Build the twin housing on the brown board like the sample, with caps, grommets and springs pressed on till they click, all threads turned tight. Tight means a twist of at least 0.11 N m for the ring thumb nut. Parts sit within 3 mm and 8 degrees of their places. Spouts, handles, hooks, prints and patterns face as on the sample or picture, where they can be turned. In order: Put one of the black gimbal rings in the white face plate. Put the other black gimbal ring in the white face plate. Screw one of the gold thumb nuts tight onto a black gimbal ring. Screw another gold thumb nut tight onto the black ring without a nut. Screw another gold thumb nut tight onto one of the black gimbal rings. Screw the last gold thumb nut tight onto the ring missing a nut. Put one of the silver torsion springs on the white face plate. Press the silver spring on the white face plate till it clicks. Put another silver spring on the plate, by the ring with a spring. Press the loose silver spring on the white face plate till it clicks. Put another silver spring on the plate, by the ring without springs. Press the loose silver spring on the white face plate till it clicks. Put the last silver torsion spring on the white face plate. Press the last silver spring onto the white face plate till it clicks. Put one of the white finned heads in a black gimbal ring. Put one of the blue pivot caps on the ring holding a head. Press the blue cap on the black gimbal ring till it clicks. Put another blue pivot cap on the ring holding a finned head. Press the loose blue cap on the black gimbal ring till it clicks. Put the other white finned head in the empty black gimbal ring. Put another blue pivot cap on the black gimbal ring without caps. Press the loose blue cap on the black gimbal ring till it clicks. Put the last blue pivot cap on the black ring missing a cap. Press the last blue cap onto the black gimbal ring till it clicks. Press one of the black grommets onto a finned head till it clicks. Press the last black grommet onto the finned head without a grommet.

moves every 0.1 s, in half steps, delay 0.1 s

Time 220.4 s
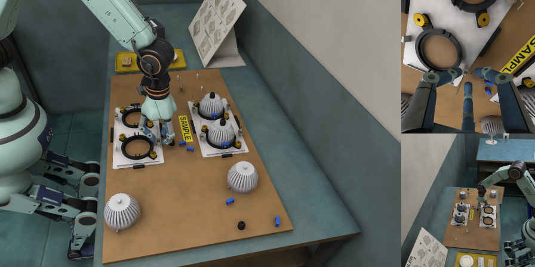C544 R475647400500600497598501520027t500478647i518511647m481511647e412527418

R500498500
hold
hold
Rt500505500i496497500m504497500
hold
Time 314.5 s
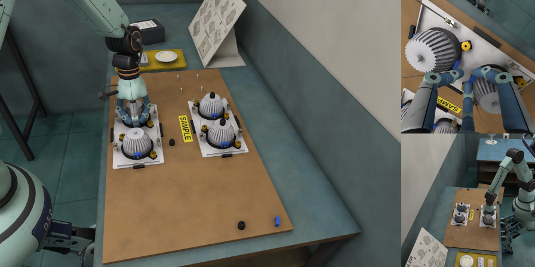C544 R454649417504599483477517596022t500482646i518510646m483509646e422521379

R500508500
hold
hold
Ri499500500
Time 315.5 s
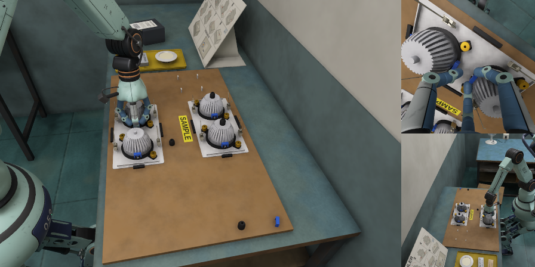C544 R454650417504599483477517596026t500479646i519511646m482510646e423522379

Rt500497500
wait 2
Rt500498501
R500494500
R500486500t500498501
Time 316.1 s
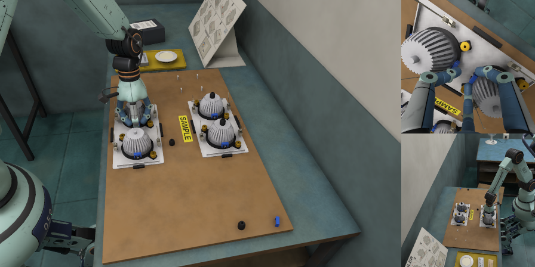C544 R454650417504599483477517596032t500476647i521512647m479512647e422522379

R500482500
R500484500
R500490500t500501500
hold
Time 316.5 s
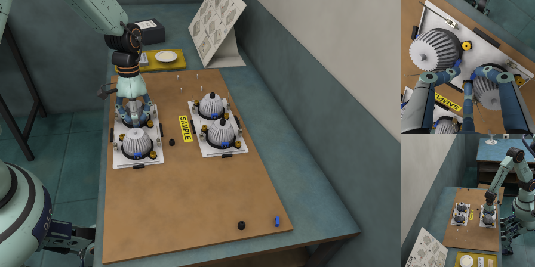C544 R454647417504599483477517596033t500475647i521512647m479512647e421520378

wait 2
Rt500506500i495497500m505497500
R500500500502500501500
R500500500504500500500t500506500i495497500
R500500500506500502500t500506500i495497500m505497500
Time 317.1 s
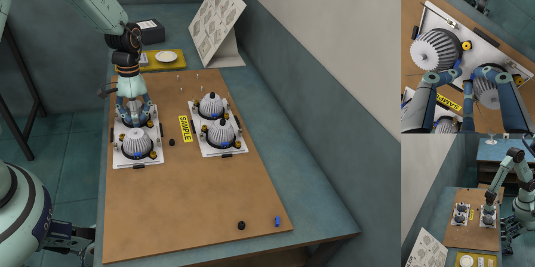C544 R454647417504599484477517596025t500480647i518510647m482511647e421520377

R500500500506502502500t500506500i495497500m505497500
R501502503506502502500t500506500i495497500m505497500
R499502502508500503500t500506499i494497499m505497499
R500500500509500501500t500506499i494497499m505497499
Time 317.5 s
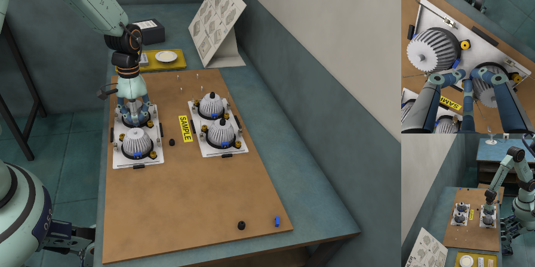C544 R454647418503599489478511597011t500488647i512507647m488507647e421519375

R500500500509502501500t500505500i495497500m505497500
R499500502510502504500t500504500i496498500
R499502502510502504500t500504500i496497500m504497500
R500502500511502502500t500502499i498498499m502499499
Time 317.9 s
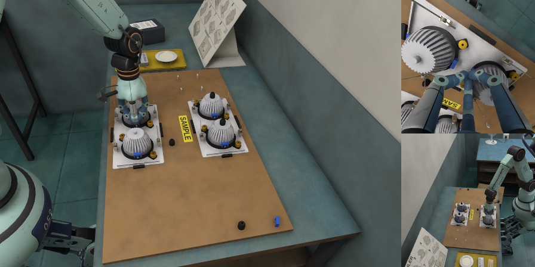C544 R453647418501600495479505598001t500492647i508504647m492505647e421519374

R500504500t500505498i494496497m506497497
R500508500i494496496m506496496
R500514500500502500500
R500518500
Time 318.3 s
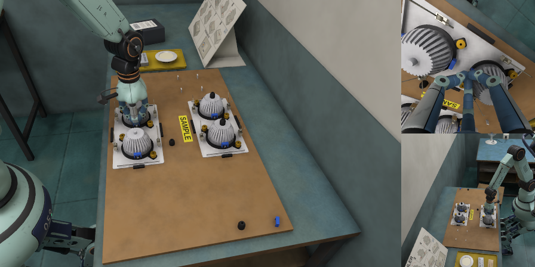C544 R453648418500600500479500598000t500493647i506504647m493504647e421519373

R500524500499502502500m505497498
R500528500
R499532497
R499536497
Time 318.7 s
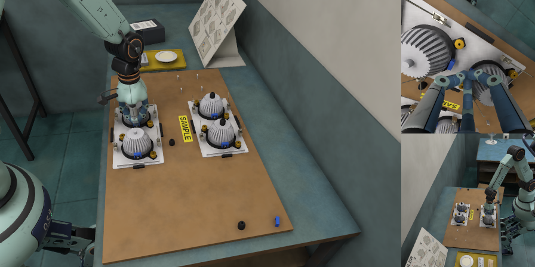C544 R453648419500600501481499598000t500493647i507502646m493502646e421519373

Ri494499499m505499499
Rt500505497m504499499
R498522496497500501500
R498508496t500505497
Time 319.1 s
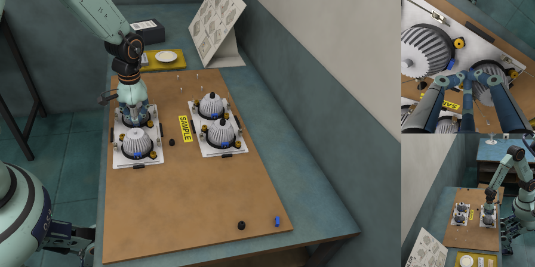C544 R453649419500600501481499598000t500492647i506502645m494502645e421519373

R499498497i496499499m504499499
R499488497t500504498i497498499
R500480500m504498498
R500478500i496498498
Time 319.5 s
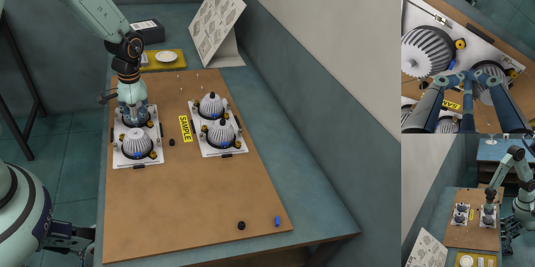C544 R453647418500600500481500598000t500492647i506503646m493504646e420518372

R500484500
R500492500
R500496500
hold
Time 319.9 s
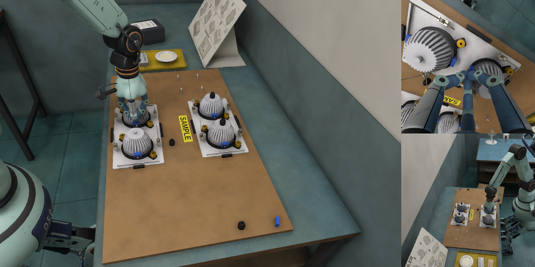C544 R453644418500600500481500598000t500492647i506504646m493504646e419517371

hold
hold
R500486500t500502498i498499498m503499498
R504468498500502500500t500493500i506504500m496503500
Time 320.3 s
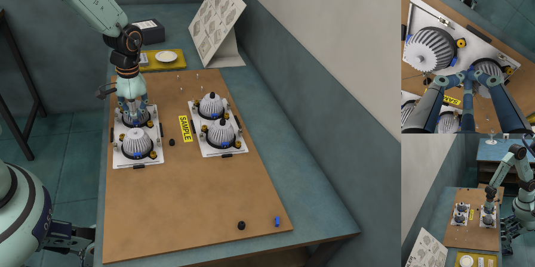C544 R453643418500600500481500598000t500492647i506504646m493504646e419517370

R522458483500514500500t500485499i514508500m488508500
R544460464500526500500t500483500i516510501m486509501
R568478444500538500500i512507501
R584498430500548500500
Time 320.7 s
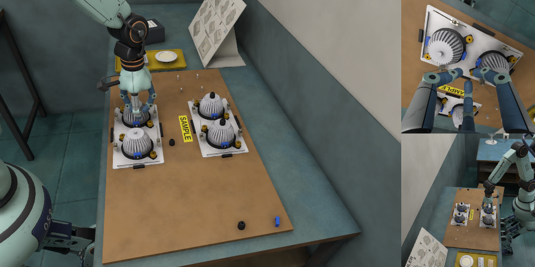C544 R460635413500600500495500600027t500478646i518511647m483510646e416514365

R591510427500552500500t500499500i502501500
R592514425498552499500m499500500
R593514424498554499500
R592514425498554499500t500501500i499499500
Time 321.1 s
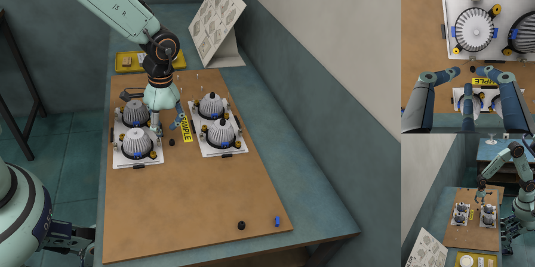C544 R480637396500600501533500594034t500475647i522513647m479513647e423517362

R592514425498554499500
R592514425498552499500
R590514424498552499500
R592514425498552499500
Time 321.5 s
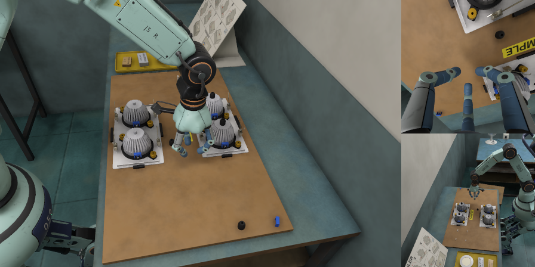C544 R503640378499600500571500570033t500476647i521512647m479512647e437524359

R593514424498554499500
R593514424499552497500
R591514427499552497500
R591514427498552499500
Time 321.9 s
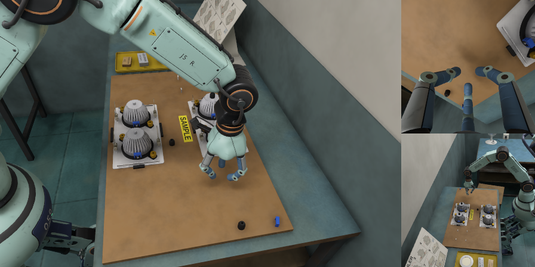C544 R523643361499600501593500536033t500476647i521512647m479512647e450534353

R592514425498552499500
R590514424498552499500
R584514430499548497500
R572518441499542497500
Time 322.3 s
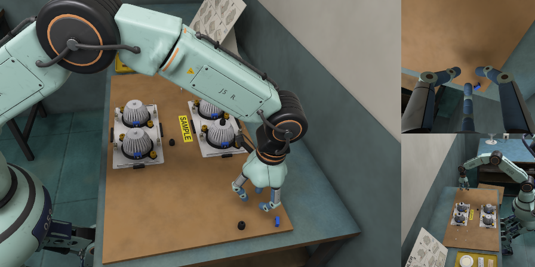C544 R541645347499600500600501502033t500476647i521512647m479512647e460546348

R547522463498528499500
R522524483498512499500
R509514494
hold
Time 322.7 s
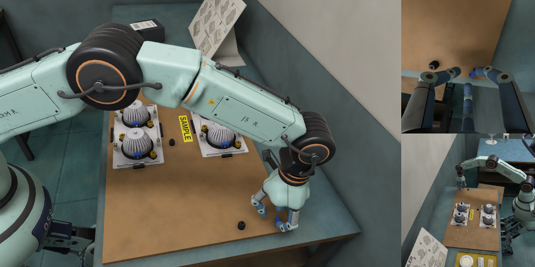C544 R550650340499600500599501484033t500476647i521512647m479512647e468558344

R500500500
hold
hold
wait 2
R497508501500502500500
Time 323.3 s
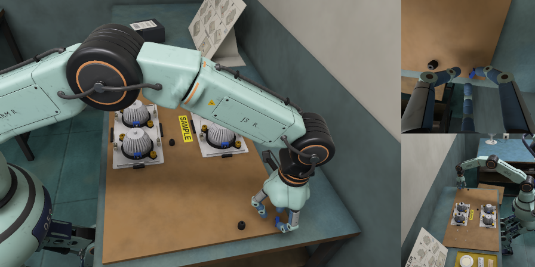C544 R550650339500600500599500485033t500476647i521512647m479512647e468559343

R496516502
R499520502
R500518500
R500510500
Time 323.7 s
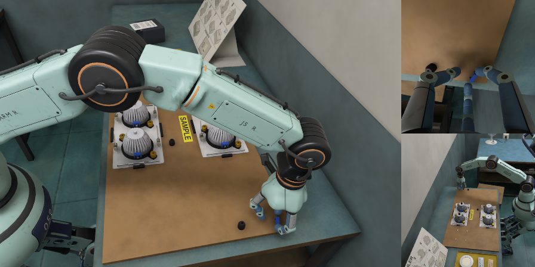C544 R549653340500600500599500484033t500476647i521512647m479512647e468559344

hold
hold
Rt500505500i495497500m505497500
hold
Rt500505500i495497500m505497500
